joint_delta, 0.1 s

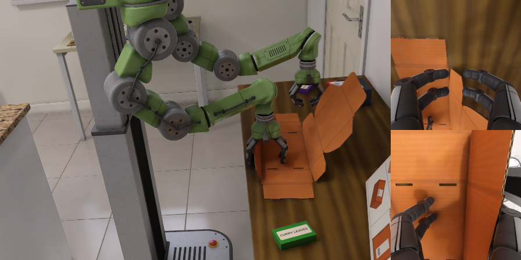R joints -25 -36 67 68 139 121 -15, 381 -59 16, 2 1 -100, -100 3 -2, 88, tips 18 -49 147, 18 55 147, -18 49 147, -18 -47 146. L joints 4 13 32 64 130 142 -61, 555 207 71, -2 -9 -100, 100 -6 -1, 24, tips 19 20 131, 18 -20 130, -18 -19 131, -18 20 130. Torso joints 730. Base. Camera 295 -1319 849, -10 87 -49, 99 6 -11

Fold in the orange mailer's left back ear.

R503521486465501507493498t500502500i500498500m500500500r500499503 L500542417487585394572501t500500499i500499500m500500500r500500499 T499 B500500500
